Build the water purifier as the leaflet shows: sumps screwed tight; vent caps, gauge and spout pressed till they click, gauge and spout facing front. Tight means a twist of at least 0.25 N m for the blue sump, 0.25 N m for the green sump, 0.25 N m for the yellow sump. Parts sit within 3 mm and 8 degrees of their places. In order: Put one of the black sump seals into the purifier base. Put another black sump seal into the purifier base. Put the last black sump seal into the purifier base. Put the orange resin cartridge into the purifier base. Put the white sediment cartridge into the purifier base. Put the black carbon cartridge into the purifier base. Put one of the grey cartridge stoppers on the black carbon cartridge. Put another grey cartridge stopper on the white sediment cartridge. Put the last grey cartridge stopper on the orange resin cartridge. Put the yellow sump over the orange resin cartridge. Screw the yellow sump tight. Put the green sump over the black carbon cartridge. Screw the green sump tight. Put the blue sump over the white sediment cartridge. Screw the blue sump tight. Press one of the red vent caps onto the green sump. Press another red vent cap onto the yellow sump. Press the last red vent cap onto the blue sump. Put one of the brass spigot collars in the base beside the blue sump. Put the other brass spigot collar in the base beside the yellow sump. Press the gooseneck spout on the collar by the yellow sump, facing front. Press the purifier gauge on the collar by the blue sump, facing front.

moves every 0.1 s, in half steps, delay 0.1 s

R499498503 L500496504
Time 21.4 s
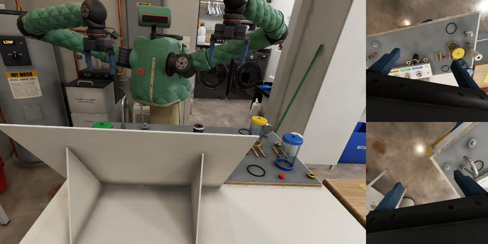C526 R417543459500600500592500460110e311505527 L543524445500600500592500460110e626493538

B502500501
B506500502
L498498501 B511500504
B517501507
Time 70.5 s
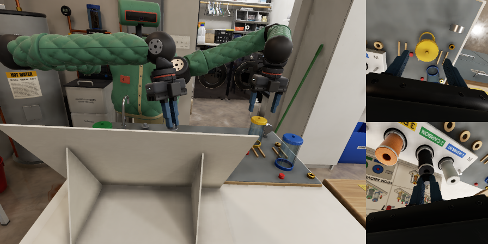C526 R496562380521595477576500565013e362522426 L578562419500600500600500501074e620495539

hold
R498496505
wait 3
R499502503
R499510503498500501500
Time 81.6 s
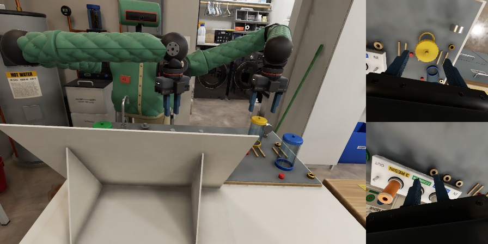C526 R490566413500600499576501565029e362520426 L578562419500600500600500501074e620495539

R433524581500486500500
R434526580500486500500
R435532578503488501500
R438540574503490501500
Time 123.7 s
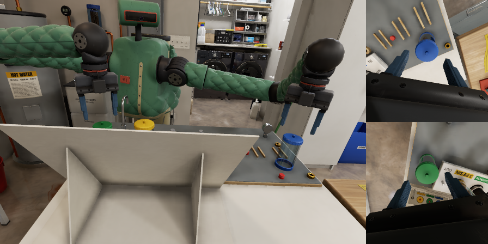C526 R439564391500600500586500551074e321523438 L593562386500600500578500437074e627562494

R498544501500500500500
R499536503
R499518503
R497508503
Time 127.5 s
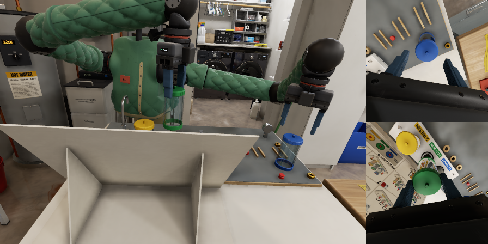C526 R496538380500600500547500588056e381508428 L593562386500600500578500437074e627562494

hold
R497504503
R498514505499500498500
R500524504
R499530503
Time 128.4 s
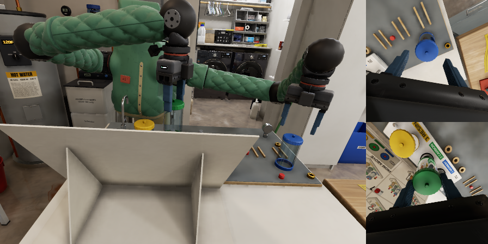C526 R496549380500600500547500588056e379514427 L593562386500600500578500437074e627562494

R497544503
R497534503
R497524503
R499516503
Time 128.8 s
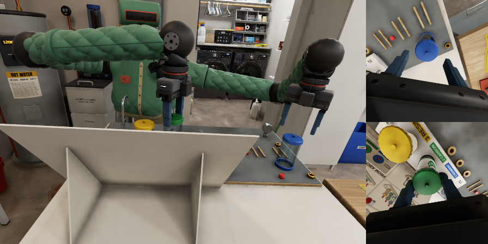C526 R496560380500600500547500588056e377520425 L593562386500600500578500437074e627562494

R499506503
R499502503500504500500
R499500503500526500500
R499498503500552500500
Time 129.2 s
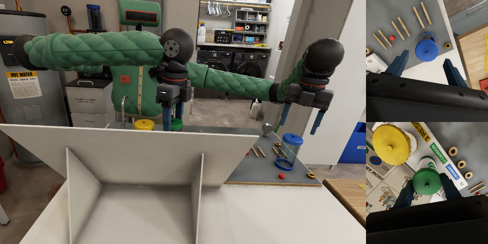C526 R496563380500600500548500588056e377522425 L593562386500600500578500437074e627562494

R498496501500580500500
R498496501500600500500e515484504
R497496503500608500500
R497496503500608500500
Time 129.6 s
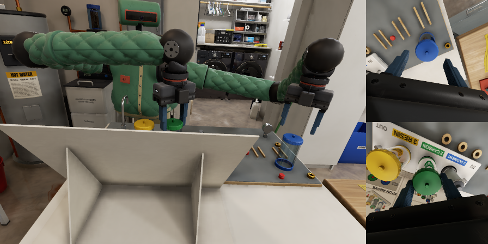C526 R496563380500600500587500549056e377518426 L592562386500600500577500437074e627562494

R497496503500610500500
R497496503500610500500
R499496503500610500500
R499496503500610500500
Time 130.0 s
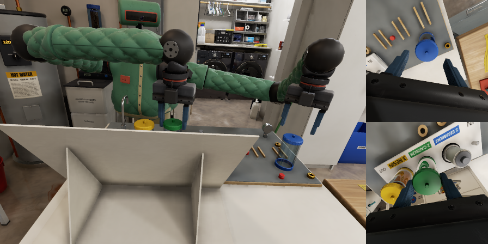C526 R496563380500600500592500460056e377513427 L593562386500600500578500437074e627562494

R497496503500610500500e522476506
R497496503500610500500
R497496503500612500500
R497496503501612502500
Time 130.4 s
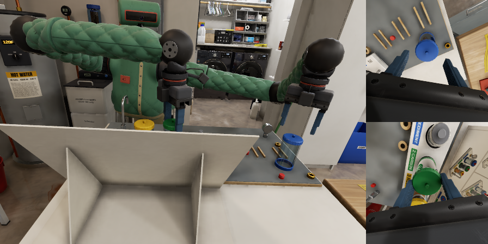C526 R496563380501600500532500405056e377506429 L593562386500600500578500437074e627562494

R499496503501608502500
R499496503501610502500
R499496503500610500500
R499496503500608500500e526474510
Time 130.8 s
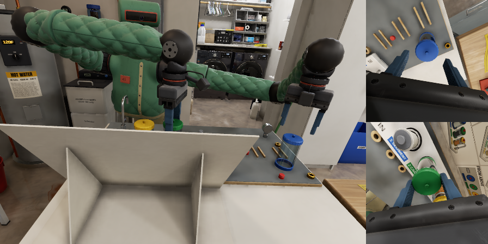C526 R496563380500600500452500412056e379499432 L593562386500600500577500437074e627562494

R499496503500608500500
R499496503500608500500
R499496503500612500500e532470514
R499496503500612500500
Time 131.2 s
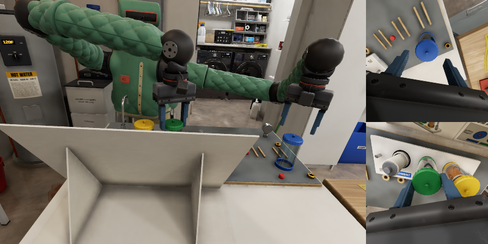C526 R496563380500600500406500465056e380493434 L593562386500600500578500437074e627562494

R499496503500610500500
R498496501500610500500
R498496501500608500500
R499496503500608500500e542468521
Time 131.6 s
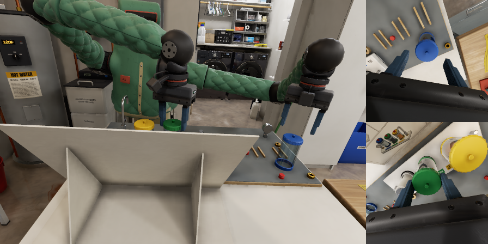C526 R496564380500600500412500547056e384484439 L593562386500600500578500437074e627562494

R498496501498608501500
R498496501499610503500
R498496501499610503500
R499496503500608500500
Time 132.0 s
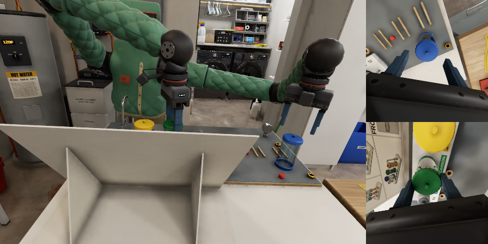C526 R496564380501600500474500597056e390474445 L593562386500600500578500437074e627562494

R499496503500592500500
R496496502500568500500e550484520
R496496502500536500500
hold
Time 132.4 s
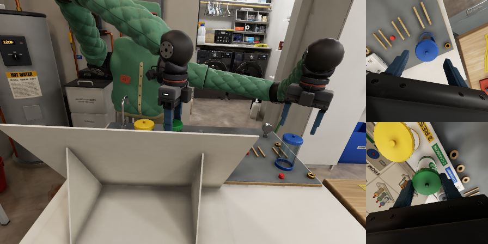C526 R496564380501600500543500590056e399465453 L593562386500600500577500437074e627561494

hold
R496496502501500502500
hold
hold
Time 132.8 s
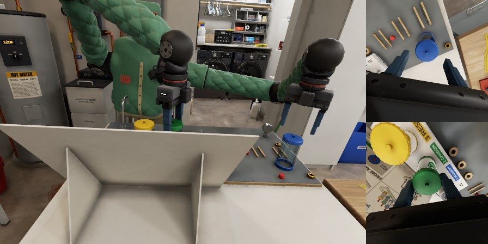C526 R496564380501600500546500589056e399465453 L593562386500600500578500437074e627561494

R499496503500498500511
hold
hold
R497496503
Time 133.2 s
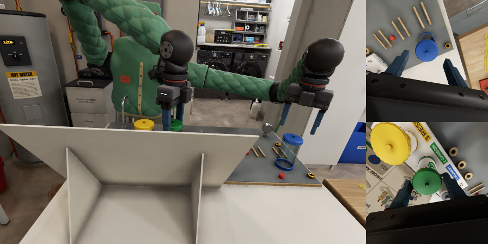C526 R496564380501600500545500589067e399465453 L593562386500600500578500437074e627561494

R497496503500496500500
R497496503500474500500
R499498503500448500500
R499498503498422501500
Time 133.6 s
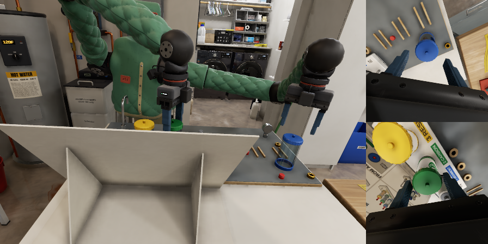C526 R496563380500600500532500595067e396467451 L593562386500600500578500437074e627561494

R497498503498404501500
R497496503500392500500
R497496503500392500500
R497498503500394500500
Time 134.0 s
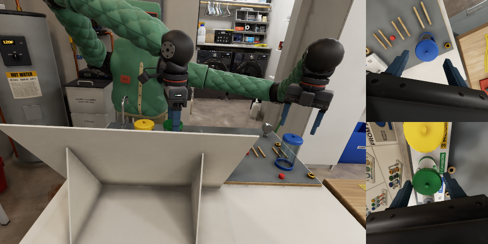C526 R496564380500600500461500592067e389476444 L593562386500600500578500437074e627561494

R500498504500390500500
R499498503500392500500
R497496503500392500500
R497498503500392500500e500550474
